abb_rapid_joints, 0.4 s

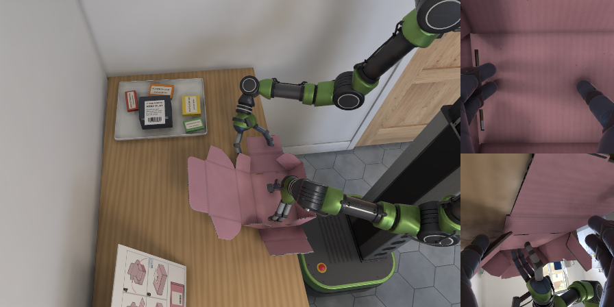R joints 21 11 72 57 -83 150, 490 -200 32, -32 67 -67, -93 -37 6, 112, tips 0 -65 145, 12 64 147, -12 64 147. L joints -22 -6 100 34 -69 92, 464 20 21, 34 -1 -94, -13 -99 -4, 92, tips 0 55 145, 12 -54 147, -12 -54 146. Torso joints 722. Base. Camera 720 470 1123, -10 -52 -85, -99 13 4
T_ROB_R: MoveAbsJ [20.5,11.0,72.3,56.9,-82.6,149.8], vmax, fine, tool0;
T_ROB_R: g_MoveTo 111.7;
T_ROB_R: Set_thumb [0.0,-64.9,145.5];
T_ROB_R: Set_index [11.5,64.1,146.6];
T_ROB_R: Set_middle [-11.5,63.5,147.0];
T_ROB_L: MoveAbsJ [-22.1,-6.0,100.1,34.4,-69.3,92.0], vmax, fine, tool0;
T_ROB_L: g_MoveTo 91.6;
T_ROB_L: Set_thumb [0.0,54.7,145.5];
T_ROB_L: Set_index [11.5,-53.7,146.7];
T_ROB_L: Set_middle [-11.5,-54.3,146.4];
Set_torso [721.6];
Set_base [0.0,0.0,0.0];

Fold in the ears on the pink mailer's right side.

T_ROB_R: MoveAbsJ [17.5,-6.4,91.9,63.0,-69.0,152.5], vmax, fine, tool0;
T_ROB_R: Set_thumb [0.0,-65.2,145.5];
T_ROB_R: Set_middle [-11.5,63.9,146.9];
T_ROB_L: MoveAbsJ [-21.9,-5.8,97.7,35.0,-67.9,90.7], vmax, fine, tool0;
T_ROB_L: g_MoveTo 94.7;
T_ROB_L: Set_thumb [0.0,59.5,145.4];
T_ROB_L: Set_index [11.5,-54.1,146.6];
T_ROB_L: Set_middle [-11.5,-50.4,149.4];
Set_torso [720.4];
